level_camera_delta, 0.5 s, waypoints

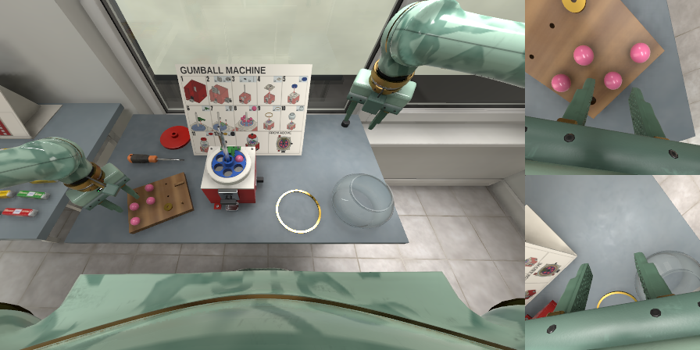R 261 328 362, 11 98 18, 87 -1 -49, 54. L -409 494 196, 5 100 -5, -60 -1 -80, 44. Base. Head 0 60. Camera 556, 0 86 50, 100 0 0

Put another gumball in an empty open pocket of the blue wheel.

R500500500 L500525500500499500500 B500500500
